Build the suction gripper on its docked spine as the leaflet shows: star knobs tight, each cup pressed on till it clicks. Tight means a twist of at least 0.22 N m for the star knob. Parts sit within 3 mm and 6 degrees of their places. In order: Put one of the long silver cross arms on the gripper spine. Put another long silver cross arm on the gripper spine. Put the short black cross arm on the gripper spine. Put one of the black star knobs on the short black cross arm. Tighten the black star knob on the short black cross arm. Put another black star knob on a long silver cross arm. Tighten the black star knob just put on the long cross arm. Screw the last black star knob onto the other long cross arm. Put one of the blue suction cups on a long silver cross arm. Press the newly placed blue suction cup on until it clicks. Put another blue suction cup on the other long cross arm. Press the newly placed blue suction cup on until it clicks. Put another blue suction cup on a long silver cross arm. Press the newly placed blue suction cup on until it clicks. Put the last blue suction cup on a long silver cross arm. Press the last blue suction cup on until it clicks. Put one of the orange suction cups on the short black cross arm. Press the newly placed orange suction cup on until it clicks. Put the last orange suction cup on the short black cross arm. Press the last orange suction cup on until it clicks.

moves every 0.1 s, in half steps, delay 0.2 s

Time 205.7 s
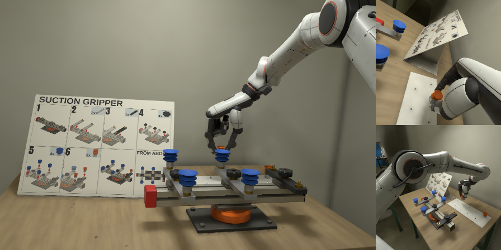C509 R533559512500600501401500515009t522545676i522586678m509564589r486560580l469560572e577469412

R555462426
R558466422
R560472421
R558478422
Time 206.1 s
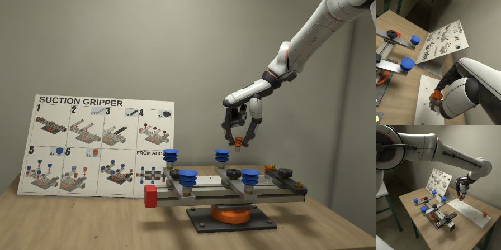C509 R545548496500600502401500515008t522546676i522586678m509564589r485561579l469560572e582455397

R557486424
R546498438
R532508456
R515508477
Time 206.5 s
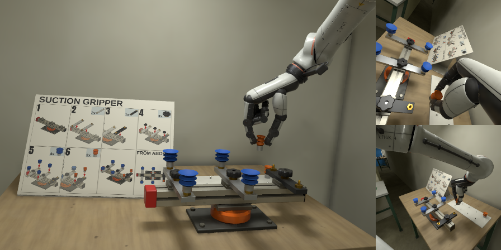C509 R559544478500600502401500515008t522546676i522586678m509564589r485561579l469560572e587444379

hold
hold
hold
hold
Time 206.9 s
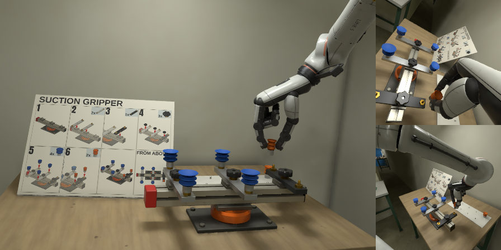C509 R562545474500600500401500514008t522546676i522586678m509564589r485561579l469560572e587444378

hold
R500500498
R502500498
hold
hold
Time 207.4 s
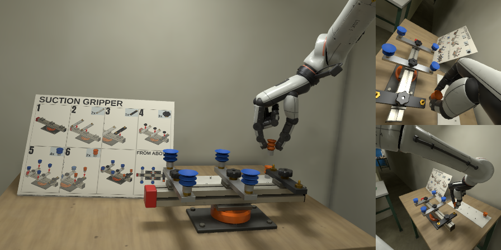C509 R562545474500600500401500514008t522546676i522586678m509564589r485561579l469560572e587444378

hold
R505510485
R509520475500500498500
R509522479
R504520491
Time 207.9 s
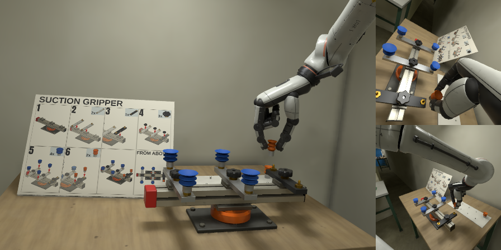C509 R562546473501600500401501514008t522546676i522586678m509564589r485561579l469560572e587444378

R501520496
R500520498
R500512498
hold
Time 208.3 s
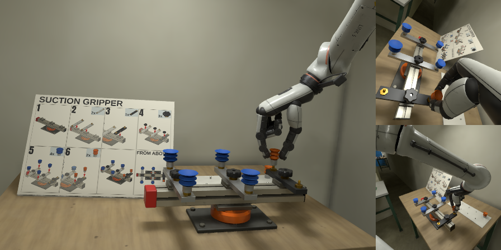C509 R563551470501600500401501514010t521545677i522588678m509564589r485561579l469560572e587444377

hold
Rt501505499i501494499
Rt500502500i500498500
Rt500499500i500500499
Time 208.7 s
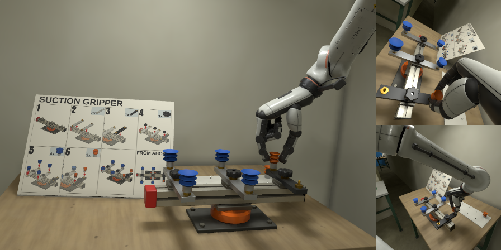C509 R563553470501600500401501514010t521544677i522588678m509564589r485561579l469560572e588444378

Rt500499500i500501500
Rt500499500i500502500
Rt500498500i499502500
Rt500495500i499505500m500499503r500499502l500499502
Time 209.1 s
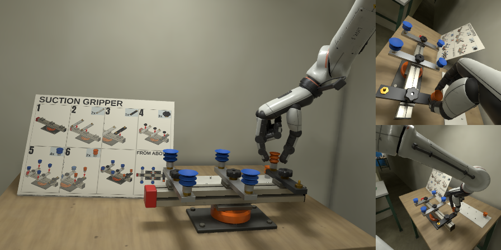C509 R563553470501600500401501514013t521542677i522590678m509564589r485561579l469560572e588444378

Rt500494500i500506500
Rm500499510r500497508l501497507
Rt500499499m500499506r500498505l502496506
Rm500497507r501496506l501498507
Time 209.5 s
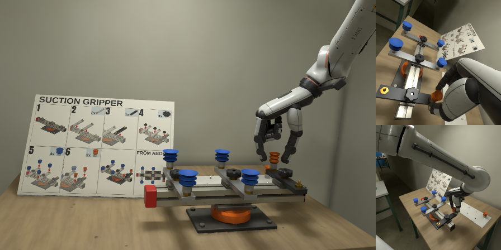C509 R563553470501600500401501514021t521537677i521596679m509563592r485560581l468559574e588444378

Rm500498506r501498505l501500505
R500494498r500498504
R500476498r500500503l501500503
R502456498m500501502r500501502
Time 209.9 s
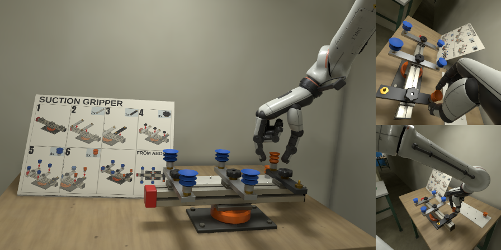C509 R563553470501600500401501514020t521537676i522597679m509560602r486556591l470556583e587444378

R513456497r500501502
R526470495m499501502
R534488495500500502500m499502502
R536502495
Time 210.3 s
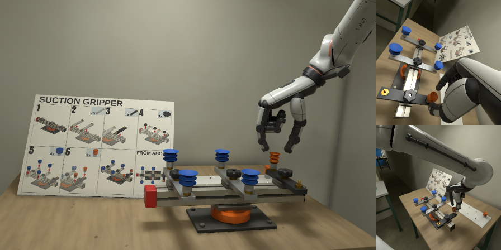C509 R566545470501600500401501514021t521537676i522597679m509560604r486556593l470556585e588443375

R521516496m500501501
R507522497
R500524498
R502530498i499500500
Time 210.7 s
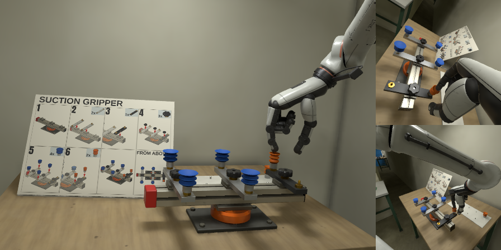C509 R571546469500600500401499514021t521537676i522596678m509562605r486556593l470556585e589443376

R502530498498500498500
hold
hold
R505508497t500497500i499506501
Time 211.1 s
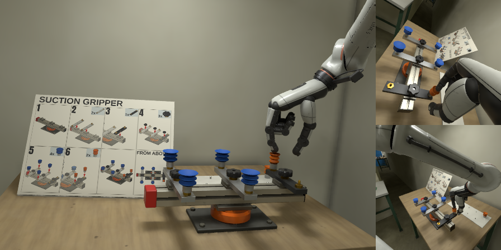C509 R570547469497600500401497514020t521537676i522594677m509562605r486556593l470556585e590443377

R504490499i499507501
R501482513
R502478529i499502500
R504488556i500499500
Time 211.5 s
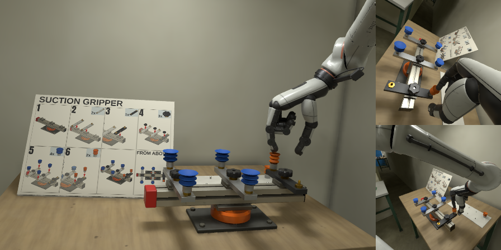C509 R571545470499600500401499514026t521534676i521600678m509562606r486556593l470556585e590443376

R507500581
R509512594500508500500
R508518596502516500500i500499500
R509520594502520500500
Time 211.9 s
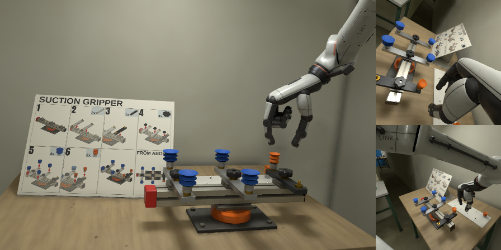C509 R573544484500600499401500515025t521534676i521600678m509562606r486556593l470556585e591448385

R509524594504522499500
R509528594504522499500
R509532592504522499500
R509538590504522499500
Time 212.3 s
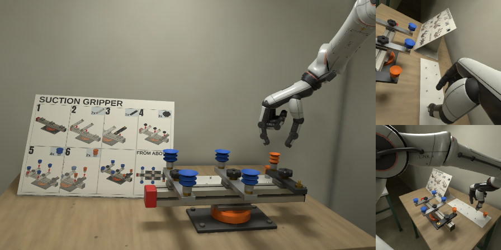C509 R575550508500600498405501531025t521534676i522599678m509562606r486556593l470556585e593462405

R508542586506520501500
R508552579506516501500
R509558572506512499500
R506556548
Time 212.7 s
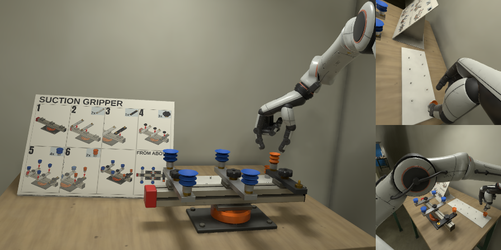C509 R576558525500600498410501543025t521534676i522599678m509562606r486556593l470556585e594473415

R503546523
R500526508504502501500
hold
hold
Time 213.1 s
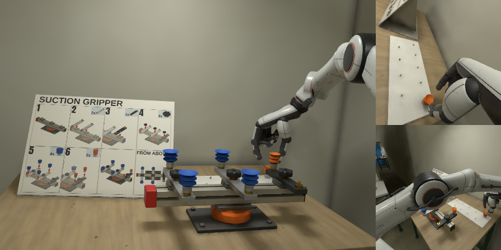C509 R577570534500600499412501547025t521534676i522599678m509562606r486557593l470556585e595488423

hold
hold
hold
R503508488
R502520480
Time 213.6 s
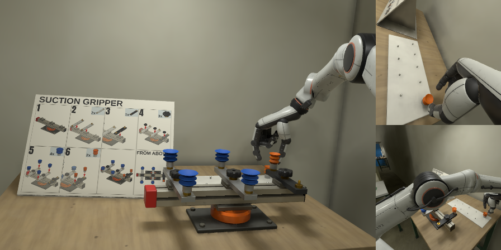C509 R577570535500600499412500547025t521534676i522599678m509562606r486557593l470556585e595488423

R501530484
R500532492
R501528496
R500518498
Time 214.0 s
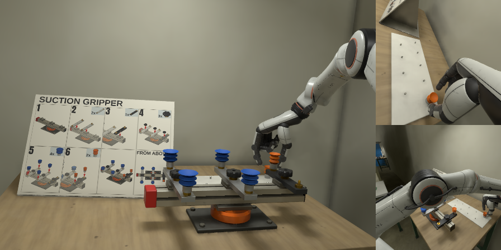C509 R578575532500600500412500547025t521534676i522599678m509562606r486557593l470556585e595486422

R500508498
hold
R499498496
Rt500502501i500497500
